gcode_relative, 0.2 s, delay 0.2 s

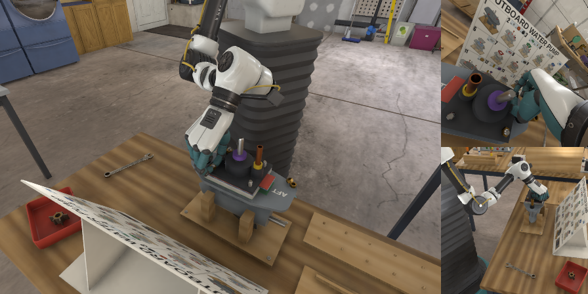R 417 -456 190, 0 0 -100, 42 -91 0, 1, tips 17 35 106, 19 59 108, 6 43 70, -10 40 63, -21 39 57. Base. Camera 781 -631 562, -70 38 -61, 47 88 1

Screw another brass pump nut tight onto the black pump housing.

G91 G1 X-1.1 Y-1.0 Z-0.2 A-0.1 B0.1 C21.6 S6.7
M100 (index) 0.1 1.3 0.3
